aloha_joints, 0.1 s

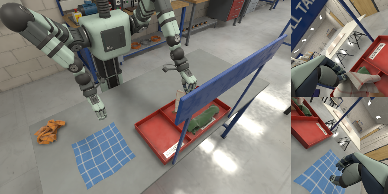R joints 145 34 9 137 22 31 -19, 424 -249 171, 0 0 -100, 100 0 0, 26, tips 13 20 104, 18 59 105, 4 58 106, -10 59 102. L joints 139 -6 1 108 0 17 6, 592 170 225, 18 -1 -98, -98 0 -18, 0, tips 12 -30 104, 18 -41 105, 4 -40 107, -11 -38 103. Torso joints 835. Base. Camera 932 -326 770, -58 39 -72, 57 82 -1
[2.422, -0.102, 0.009, 1.881, -0.001, 0.288, 0.104, 0.00, 0.012, -0.030, 0.104, 0.018, -0.041, 0.105, 0.004, -0.040, 0.107, -0.011, -0.038, 0.103, 2.522, 0.599, 0.157, 2.400, 0.376, 0.537, -0.337, 0.32, 0.013, 0.020, 0.104, 0.018, 0.059, 0.105, 0.004, 0.058, 0.106, -0.010, 0.059, 0.102, 0.835, 0.000, 0.000, 0.000]

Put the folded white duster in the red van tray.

[2.422, -0.102, 0.009, 1.881, -0.001, 0.288, 0.104, 0.00, 0.016, -0.058, 0.091, 0.016, -0.026, 0.097, 0.004, -0.029, 0.101, -0.011, -0.039, 0.102, 2.522, 0.598, 0.158, 2.400, 0.377, 0.537, -0.336, 0.32, 0.013, 0.020, 0.104, 0.018, 0.060, 0.105, 0.004, 0.058, 0.106, -0.010, 0.059, 0.102, 0.835, 0.003, -0.045, 0.000]
